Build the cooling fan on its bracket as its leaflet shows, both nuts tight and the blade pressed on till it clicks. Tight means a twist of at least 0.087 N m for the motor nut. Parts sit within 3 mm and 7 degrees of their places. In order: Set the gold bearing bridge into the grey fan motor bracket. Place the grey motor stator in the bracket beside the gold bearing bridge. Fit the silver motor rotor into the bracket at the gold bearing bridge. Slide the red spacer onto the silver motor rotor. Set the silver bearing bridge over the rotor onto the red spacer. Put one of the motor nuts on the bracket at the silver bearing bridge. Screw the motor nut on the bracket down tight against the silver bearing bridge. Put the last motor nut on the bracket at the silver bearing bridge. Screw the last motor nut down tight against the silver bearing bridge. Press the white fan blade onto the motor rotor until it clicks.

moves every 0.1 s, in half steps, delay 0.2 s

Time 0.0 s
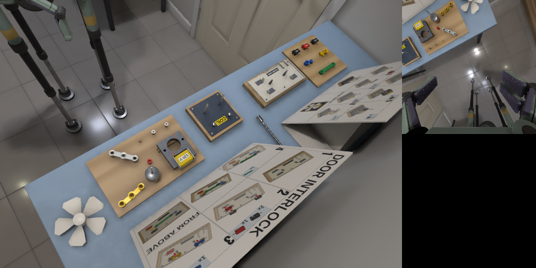C564 R432595336511599492402510482120e347578349

hold
E510500
E531500
E553499
E560499
E546499
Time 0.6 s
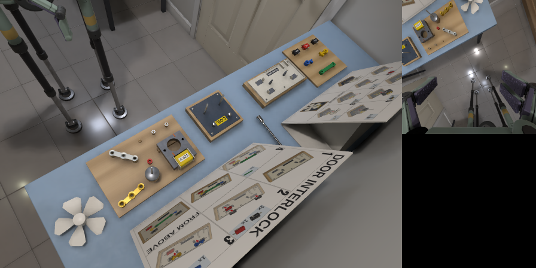C564 R432595336511599492402510482120e347578349

hold
hold
hold
hold
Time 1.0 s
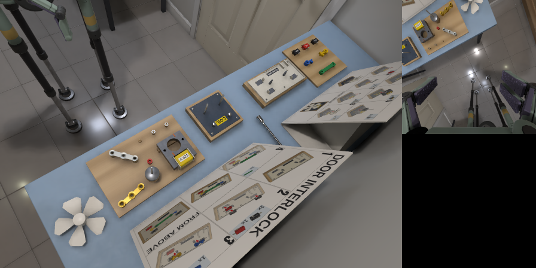C564 R432595336511599492402510482120e347578349

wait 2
R520516487492486499500
R542532472482474497500
R561548461479468496500
R570554456479468496500
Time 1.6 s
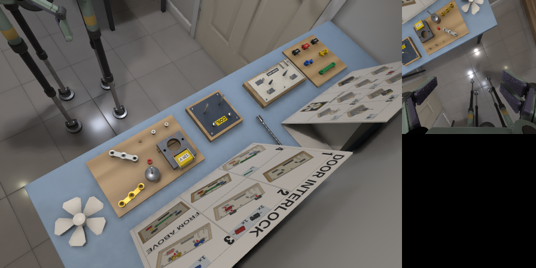C564 R434596335512599490403510478120e347579348

R576560451479466499500
R580562449479466499500
R581562448480464501500
R578560450483466501500
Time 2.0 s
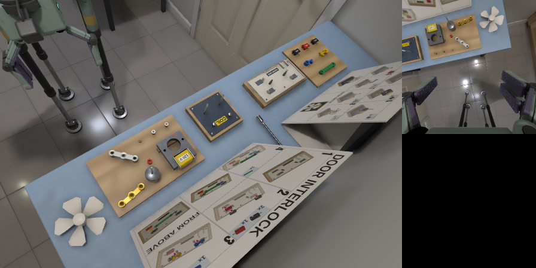C564 R447607327517596480411506456120e354584340

R578562450484466503500
R576560451481466502500
R563548460480466503500
R547536470480468503500
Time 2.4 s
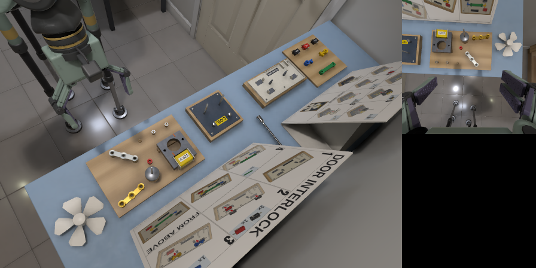C564 R464620316521594473425498434120e365590332

R525518483487482500500e512518490
R508506494494494499500
hold
hold
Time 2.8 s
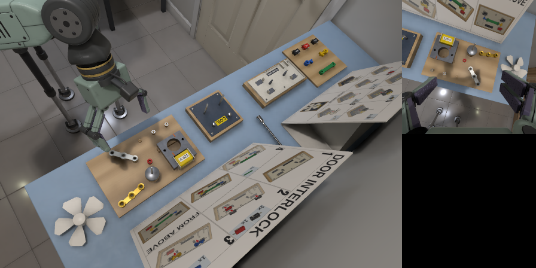C564 R474628310525591467440488421120e371594329

hold
hold
hold
R501502494501486507460
R502504486501472514460
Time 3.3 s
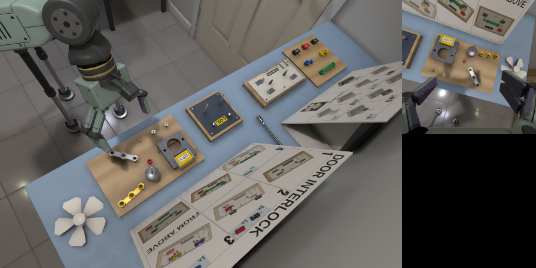C564 R475628310526590466440487421120e371594329

R502506478501466517460
R503506475499466518460
R502506470499464518460
R503506469501464517460
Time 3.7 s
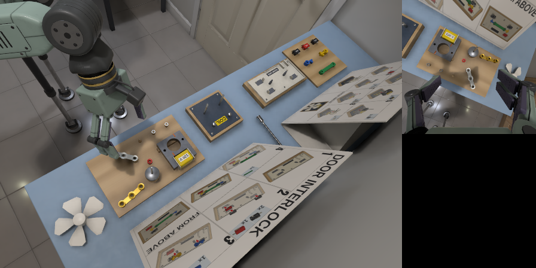C564 R475629306523593471458483411105e373595328

R504508463503464516460
R504508463503466516460
R504510463503466516461
R504508463501464514500
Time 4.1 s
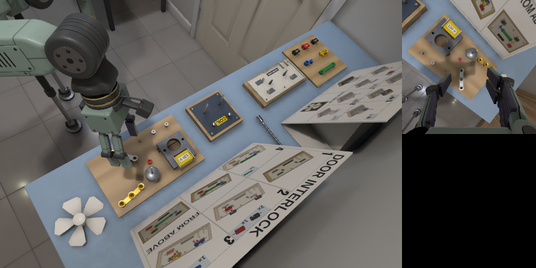C564 R476630299518596478485480403069e378596326

R504510463503464513500
R504510463504464512500
R504512463504464512500
R504512463504462512500
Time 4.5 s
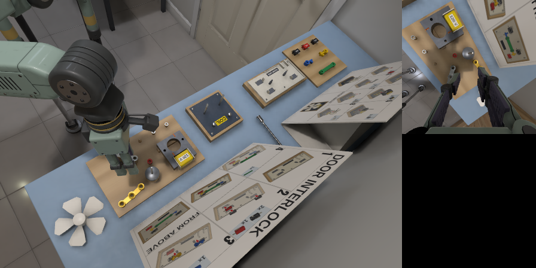C564 R476632292513598484512483402034e384597325

R504514463504462512500
R504514466504464512500
R502518468506464511500
R503520472505464509500
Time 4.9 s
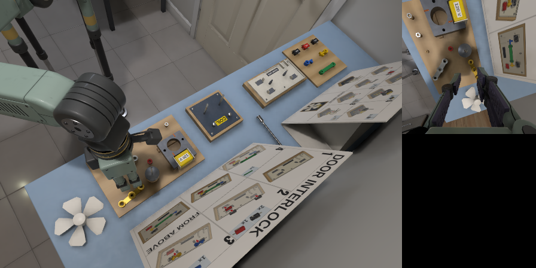C564 R477635284508599491539489409034e392598324

R501522479506462508500
R502524486506462508500
R501530492505470506500
R500532497504478505500
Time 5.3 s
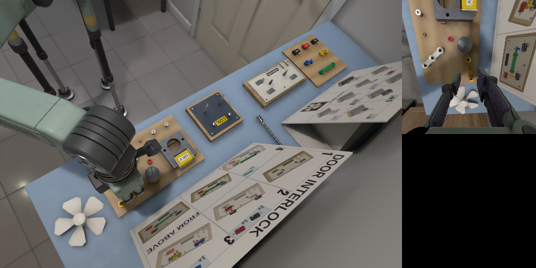C564 R478639279503600497563496422034e399600323

R500526500
R500516500
R499508498500500500500
hold
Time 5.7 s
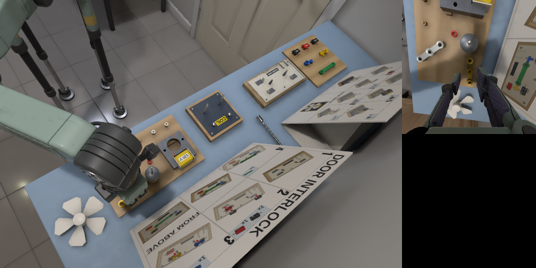C564 R478645278500600500573500431034e402603323

hold
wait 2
R502516499
R502532499
R502540499
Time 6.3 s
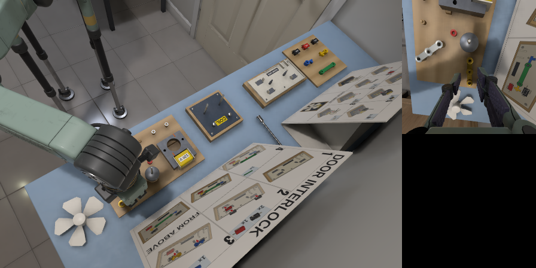C564 R478645278500600500573500431034e402604323

R500532500
R500522500
R500514500
hold
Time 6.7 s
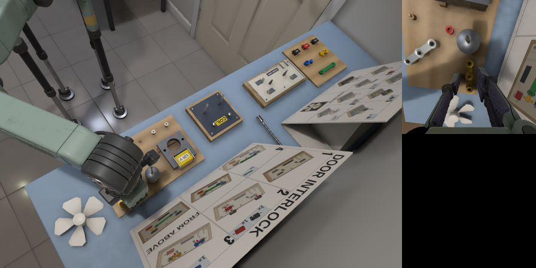C564 R478653278500600500573500431034e401607322

R500502500
R500500500500500500466
hold
hold
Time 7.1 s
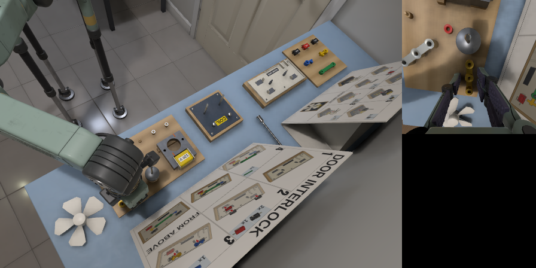C564 R478654278500600500573500431034e401608322

hold
hold
hold
hold
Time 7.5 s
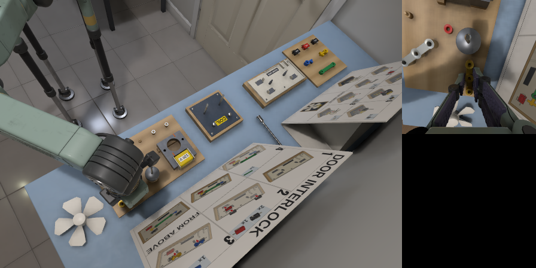C564 R478654278500600500573500431016e401608322

hold
hold
hold
R500486500
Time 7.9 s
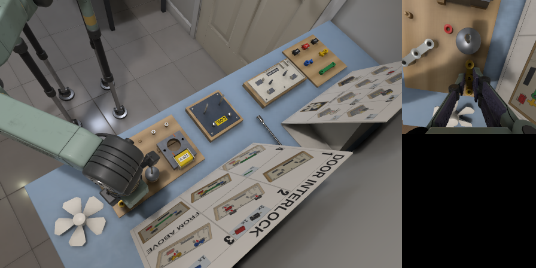C564 R478654278500600500573500431015e401608322

R498468501497502500500
R492440512487502493500
R487422526477502485500
R493416546474502480500e425470509
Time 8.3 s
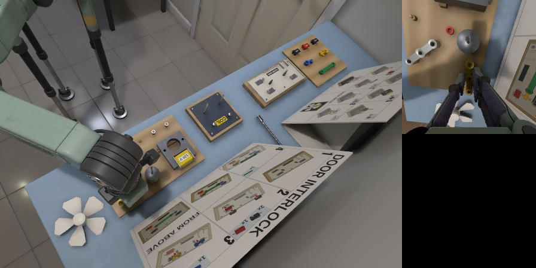C564 R478650278501600498572498431015e401606322

R510422567474504480500e438474512
R531438577475504479500
R548452579478502476500
R561464579484502477500
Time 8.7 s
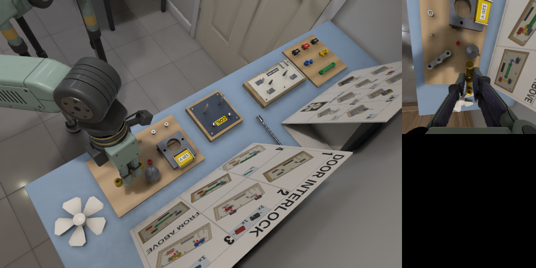C564 R478633289514597478569474432015e386600324

R571470582487502477500
R577480580496502483500
R578484578506500488500
R581488579515500496500
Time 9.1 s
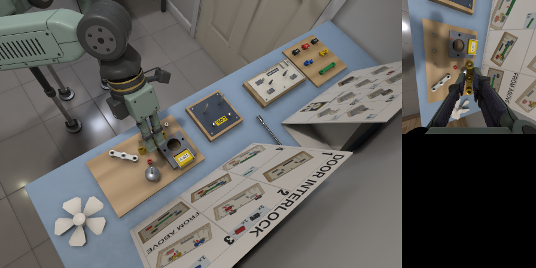C564 R491626306529590467562456435015e385596325

R578492575518502503500
R581496579522502511500e611488511
R580498577524502517500e623492519
R580500577526502523500
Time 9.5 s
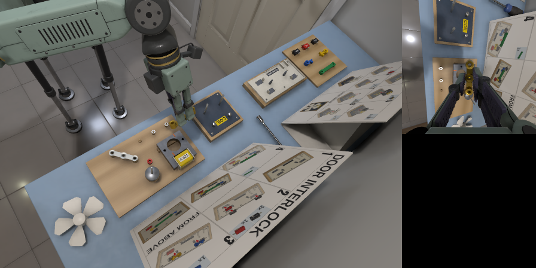C564 R507624322529593476560463430015e401593325

R576504575523502525500
R569514573520504525500
R556524563516504526500
R534534539511502520500
